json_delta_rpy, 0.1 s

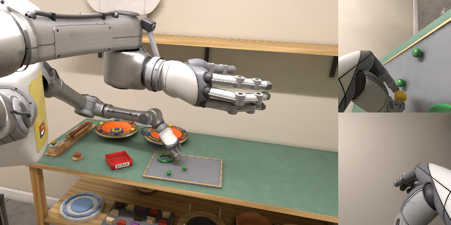R 552 -478 636, 100 -1 0, -1 -99 -13, 104, tips 9 -10 133, 25 112 135, 7 113 135, -11 113 131. L 673 257 61, 49 4 -87, -15 99 -4, 7, tips 16 -33 134, 17 -65 136, 7 -48 70, -11 -45 62. Base. Camera 285 -930 749, 26 90 -34, 96 -26 4

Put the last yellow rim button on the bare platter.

{"left": {"position": {"x": -2.2, "y": 15.8, "z": 10.9}, "rotation": {"roll": 0.0, "pitch": 0.0, "yaw": 3.4}, "grip": 0.00}}
